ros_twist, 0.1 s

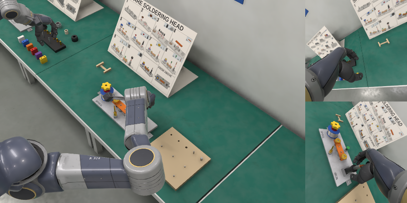R 546 -104 96, 0 0 -100, 77 64 0, 38, tips 13 18 125, 24 70 126, 6 71 125, -10 40 63, -22 39 57. L 481 398 193, 0 0 -100, -97 -26 1, 48, tips 15 -15 124, 24 -78 125, 6 -78 125, -10 -40 66, -21 -39 60. Base. Camera 11 -756 1097, 45 49 -74, 73 -68 0

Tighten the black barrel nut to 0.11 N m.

right_twist: {linear: {x: 0.000, y: 0.000, z: 0.000}, angular: {x: 0.00, y: 0.00, z: 0.00}}
right_gripper: {position: 0.033}
right_thumb: {thumb_x: 0.004, thumb_y: 0.018, thumb_z: -0.005}
right_index: {index_x: 0.000, index_y: 0.000, index_z: 0.000}
right_middle: {middle_x: 0.000, middle_y: 0.000, middle_z: 0.000}
right_ring: {ring_x: 0.000, ring_y: 0.000, ring_z: 0.000}
right_little: {little_x: 0.000, little_y: 0.000, little_z: 0.000}
left_twist: {linear: {x: 0.000, y: 0.000, z: 0.000}, angular: {x: 0.00, y: 0.00, z: 0.00}}
left_gripper: {position: 0.049}
left_thumb: {thumb_x: 0.000, thumb_y: 0.000, thumb_z: 0.000}
left_index: {index_x: 0.000, index_y: 0.000, index_z: 0.000}
left_middle: {middle_x: 0.000, middle_y: 0.000, middle_z: 0.000}
left_ring: {ring_x: 0.000, ring_y: 0.000, ring_z: 0.000}
left_little: {little_x: 0.000, little_y: 0.000, little_z: 0.000}
cmd_vel: {linear: {x: 0.000, y: 0.000}, angular: {z: 0.00}}
